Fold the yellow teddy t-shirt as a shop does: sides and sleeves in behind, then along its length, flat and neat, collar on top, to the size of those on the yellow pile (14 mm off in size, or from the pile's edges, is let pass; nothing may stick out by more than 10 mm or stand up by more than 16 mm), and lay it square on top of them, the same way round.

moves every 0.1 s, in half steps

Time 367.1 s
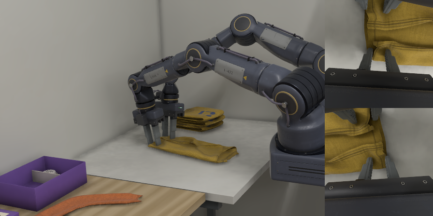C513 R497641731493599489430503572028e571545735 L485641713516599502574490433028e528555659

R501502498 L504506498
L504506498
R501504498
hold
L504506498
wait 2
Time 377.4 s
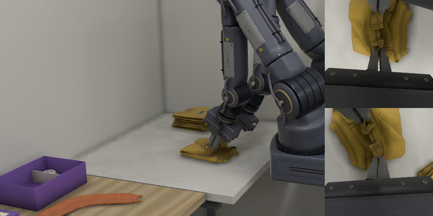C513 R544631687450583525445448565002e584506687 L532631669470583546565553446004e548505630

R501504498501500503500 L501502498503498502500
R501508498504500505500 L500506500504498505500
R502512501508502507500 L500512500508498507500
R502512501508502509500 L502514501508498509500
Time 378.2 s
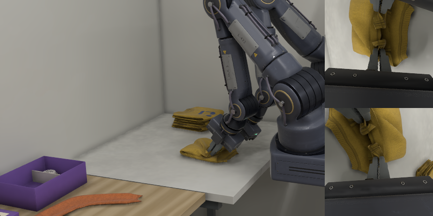C513 R544636687442575532452437560002e575514681 L531636669461575554560565454004e542514640

R499502502504500505500 L501502503
R496496502501500503518 L498496503502500501516
R497492505 L497492505
R497492505 L495492504
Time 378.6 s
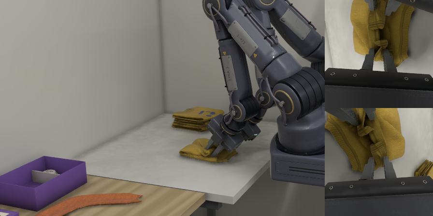C513 R543635688441574533453435560020e575515681 L531635670460574555560566455020e541515641

hold
hold
hold
R503498499 L503498499
R506492497 L507492495
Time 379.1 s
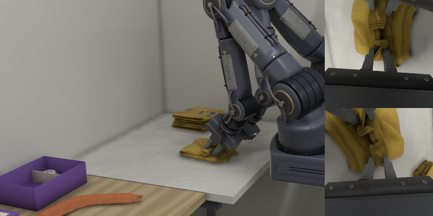C513 R543635688441574533453435560020e575515681 L530635670460574555560566454020e542515640

R513484494 L510484490
R517480491 L512480486
R517480491 L513480485
R513486494
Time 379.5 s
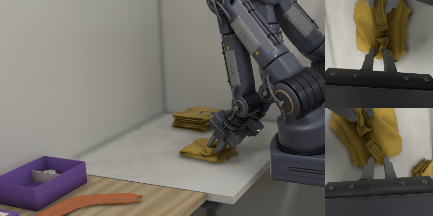C513 R546631687441574533453435560020e579511681 L533631667460574555560566454020e544511637

L503494495
hold
hold
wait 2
R503494499501500498500 L503494499498500499500
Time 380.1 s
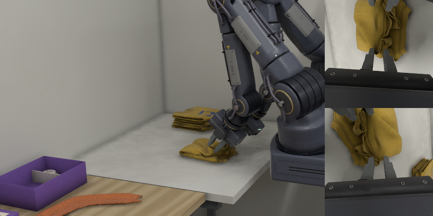C513 R546631687441574533453435560020e580511681 L533631667460574555560566454020e544511636

R506490497499500497503 L505490499498500496500
R507486495496500495500 L505486496496502495500
R508484498494498494500 L504484493497502494503
R507484500493498492500 L503482495495502493500
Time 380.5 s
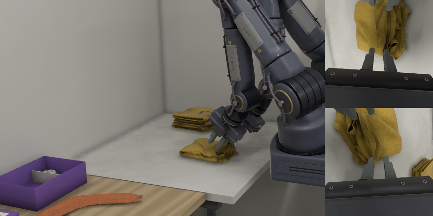C513 R547628686443576531450438561023e584507683 L533629666463576554561563452020e546506631

R506482501492500491500 L501482494493502489505
R506482501490500490500e542472524 L500482493491502488500
R505482503488498489500e545472526 L496480491490502485503
R503482506487498483500e545474526 L487480490487502483500
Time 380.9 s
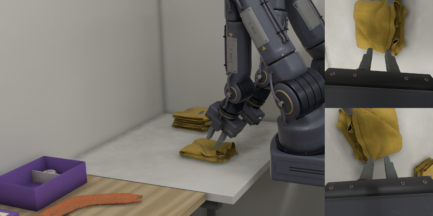C513 R548625686449582525445447564023e592501688 L533625664471582549566554448028e550500619

R499482509487500479500e543476525 L476482489484502479504
R494484510486500476500e534484529 L464484486482502478500
R489486512488498477500e520494546 L456488484484504479500
R487488515488498477500 L451488485484504479504
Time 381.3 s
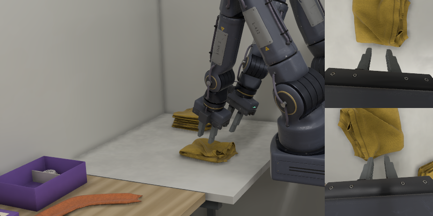C513 R547622689463591516438462569023e599498695 L526622662485590540571538441032e549499606

R490492517487498474500 L445490484482502478500
R492494518484498475500 L442494485481502477503
R493496517482498478500 L444498486482504478500
R492498514481498485500 L449498489485504482500
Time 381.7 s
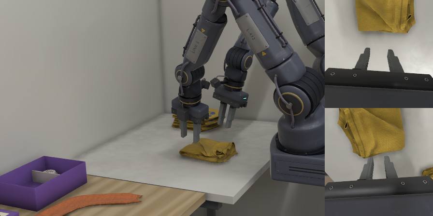C513 R544620692479598506433481571023e599501712 L513621659500596528575519436039e541503602

R491500511482498487500 L450498490488502484500
R493500512483498490500 L452500491490502485504
R493500512486498492500 L456500493494502487500
R494500510488498493500 L462500494494502490500
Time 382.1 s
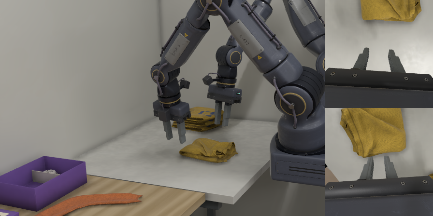C513 R542620695486599493431495572023e599506723 L503621657511597521575505434043e534508604

R496500507489498496500 L468498495496500491500
R497498505491500499500 L479498497497500494500
R498498503496500500500 L489498498e495506513
R500498500 Le500502512
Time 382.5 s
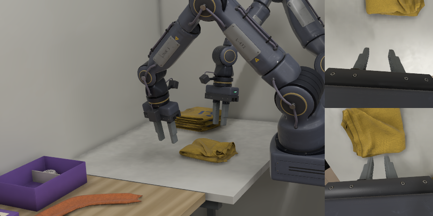C513 R541620696488598487430501572023e599508727 L497620657516597518575500433043e530511606

hold
hold
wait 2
R503500499
R504500500
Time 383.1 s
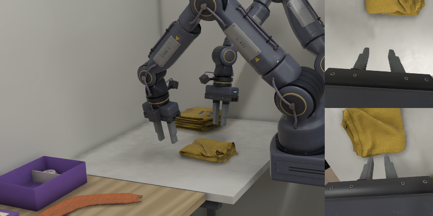C513 R541621696489599487430501571023e599508727 L497621657516597518575500433043e531511606

hold
hold
hold
R500498500496542495500
R500498500492582491500
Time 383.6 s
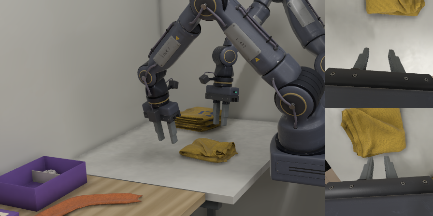C513 R541621697489599487438503579023e599508726 L497621657516597518575500433043e531511606

R499498497488598489500 L502498501499500497500
R501498498489600487500
R501498498487602486500 L501500503
R503498499489602487500 L501500503501500498500
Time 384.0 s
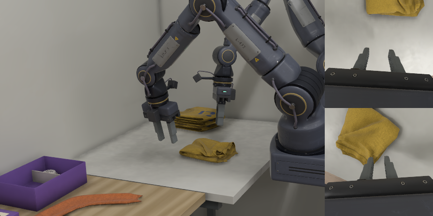C513 R541620696489599487506513599023e598505719 L497621657517597518575499433043e530511607

R503498499489600487500 L500500504
R503498499489598487500 L500500504499500497500
R502500501488600489500 L500500507499498497500
R502500501488600489500 L500500507499498497497
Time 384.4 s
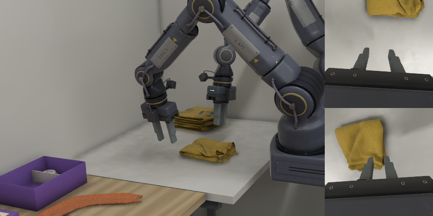C513 R541620696489599487570517569023e598502712 L497621658519597518575497434043e529512607

R503500499487602486500 L499502509499498497497
R501498498487602486500 L499502509499498497500
R501498498489602487500 L500502512498498496500
R503498499489600487500 L502502513499498495500
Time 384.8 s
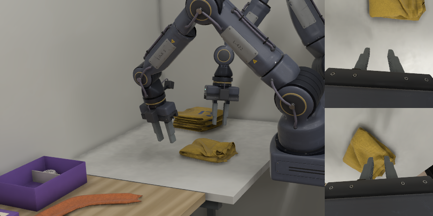C513 R541620696489599487599512502023e596501705 L497621660521596517576495435040e528514609

R503500499489600487500 L503504515499496495500
R499500502488592489504 L507504520497494494500
R489500507492560491500 L513508530494494494500
R479504516494524494508 L516510537494492494500
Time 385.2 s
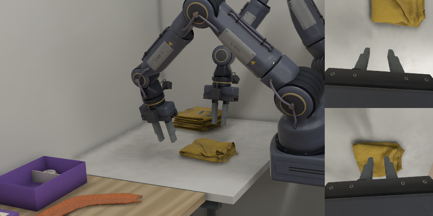C513 R540620697489598486583501444023e595501699 L498623665525596516578490438040e526516613

R468508523495502497500 L518512541497492494500
R463510525493498496512 L519510539497494494500
R461514524491498495500 L522510538496498495500
R461516524492498493500 L523512536
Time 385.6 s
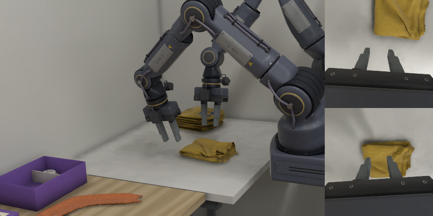C513 R532623702492598482582496443035e587506703 L501625673528595514580485441040e525519620

R465518521494498494500 L522514534498500499500
R469520517494500494500 L523512532498500496500
R477520512496500495500 L521512528
R482520508496498495503 L522512526
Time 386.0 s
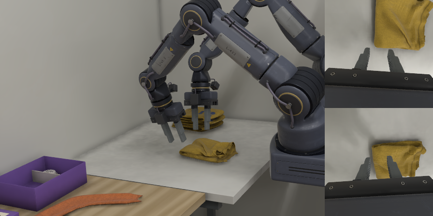C513 R526627706497597477582489444035e580513707 L506628680530595512579482442040e525522626

R488518505 L519510523500500500500
R494514503497500498500 L516508521498500499500
R497508501
R500502500500500500500 L505502503
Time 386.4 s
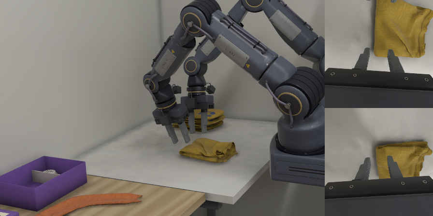C513 R524631707499597475582486444038e576516708 L509631684531594511579481442040e525523629

L501498498
hold
R500498500
hold
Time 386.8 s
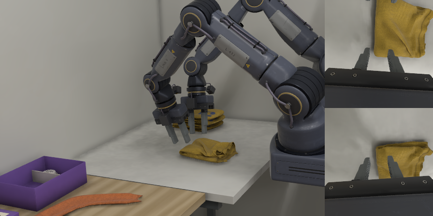C513 R524630707499597475582487444038e576516708 L509631684531594511579481442040e525523629

hold
hold
R504520500 L503518502
R507536500 L503536502502500501500
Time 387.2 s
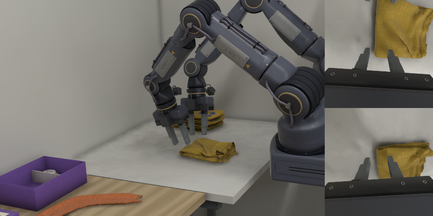C513 R524633707499597476582487444038e576517708 L509633684531595511579481442040e525524629

R505534499 L503536502
R503518499 L503520499
R503512499 L503510499
R503510499 L501510498
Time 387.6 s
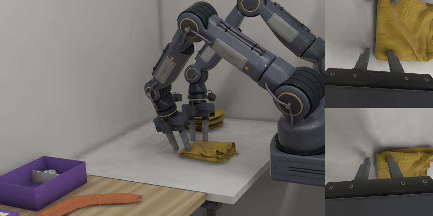C513 R524638707499597475582487444038e573520709 L509638684530595512579482442040e523527631

R501510498 L500510500
R500510500 L503510499
hold
hold
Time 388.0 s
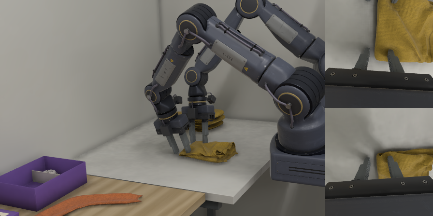C513 R524639707499597475582487444038e572521709 L509639684530595512579482442040e522528631

hold
R503500499 L500500500
R503502499 L502502501
L503504499
R501502498 L504504500
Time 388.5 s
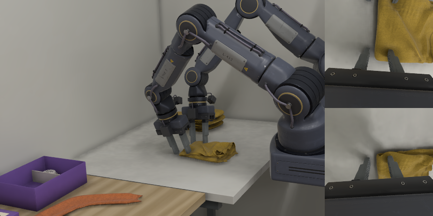C513 R524640707499597475582487444038e572521709 L509640684530595512579482442040e522529631

L504504500
R501502498 L504506500
hold
R501502498 L504504500
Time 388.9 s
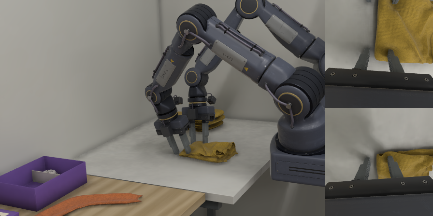C513 R524640706499597475582487444038e572522709 L509640684530595512579482442040e522529631

R500502500
hold
hold
R503500499
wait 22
R502500501502500501496 L504504500500500500495
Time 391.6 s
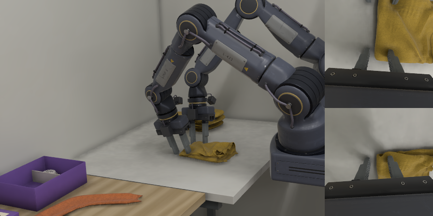C513 R524640706499597475582487444038e572522709 L509640684530595512579482442040e522529631

R500502500
R501502498
hold
R503502499500500500496 L503502499501500498496
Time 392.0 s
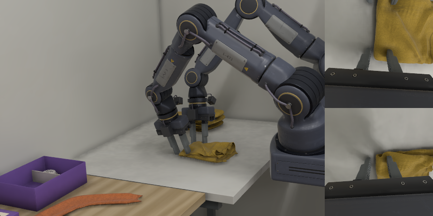C513 R524640706499597476582487444035e572522709 L509640684530595512579482442035e522529631

R504504498 L505504499
R504504498499500502495 L506504497500500500495
R506502497
R505502499502500501494 L506502497500502500494
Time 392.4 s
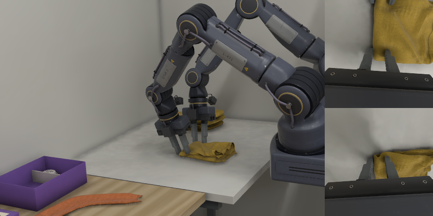C513 R525640706499597475582487444026e572521710 L510640684530595512579482442026e522528631

R506504497 L507502495
R506504497502500501496 L507504495500500500495
R506502497 L506504497
R506504497500500500494 L506504497500500500494
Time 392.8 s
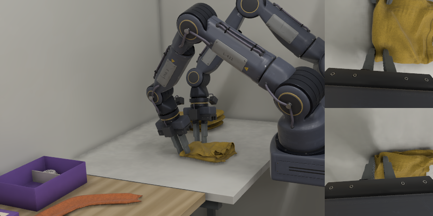C513 R525640705499597476582487444018e573521709 L511640683531594512579482442018e522528631

R507504495 L507504495
R507504495500500500496 L507504495500500500496
R507502495
R506502497500500500496 L507504495500500500496
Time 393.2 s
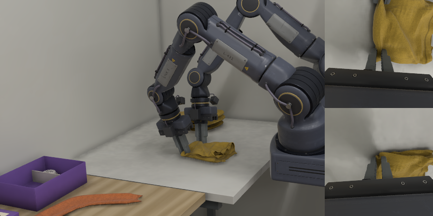C513 R526640705499597476582487444010e573520709 L511640683531594512579482441010e523528630

R507504495 L507502495
L507504495
R506502497 L505504496
L505504496
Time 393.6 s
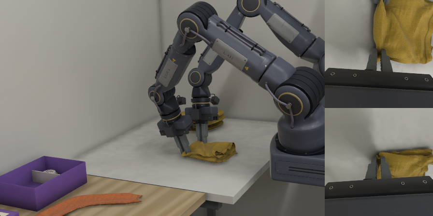C513 R527640704499597475582487444007e573520709 L512640682531594512579482441007e523527630

hold
R504504498
hold
hold
hold
hold
hold
hold
hold
hold
hold
hold
hold
hold
L504506498
hold
L504504498
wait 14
L504506498
hold
L504504498
hold
hold
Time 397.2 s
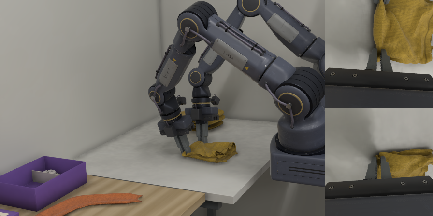C513 R527640704499597475582487444007e573520709 L512640682531594512579482441007e523527630

hold
hold
hold
hold
hold
L504506498
hold
L504504498
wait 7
L504506498
hold
hold
hold
R504496498502498497500 L504500498502494501500
R504490498502498492500 L504494498505490503500
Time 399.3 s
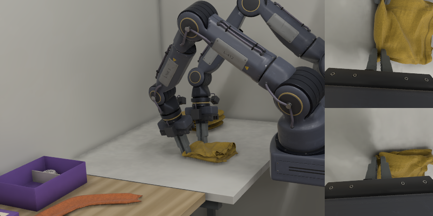C513 R527639704500597476582486445007e573520708 L512640682530594514581483443007e523527630

R504484498 L502488497
R503480499501500498500 L502480497503498502500
R504476500502500501500 L504474498
R505470499503500502500 L504470498503500502500
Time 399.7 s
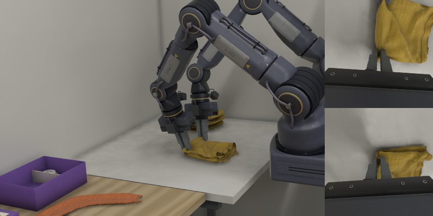C513 R528635704502597477582485445007e575518706 L513635682528594517582485445007e524523627

R506464497503502502500 L504466498503502502500
R506460497505502503500 L505460496502502504500
R510454494505502503500 L507452495504502505500
R515446490507504504500 L511446493507504504500
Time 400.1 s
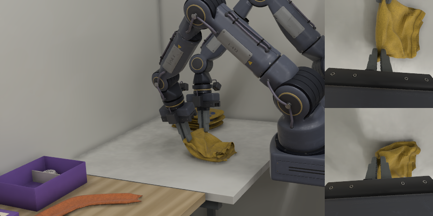C513 R529626703499598481581489443007e580512703 L514627681526595519581489443007e528518622

R522438485506506506500 L516440488509506505500
R524436482508506507500 L518436485508506507500
R522438485509506508500 L519436488508506507500
R520442489509506508500 L515440490509506508500
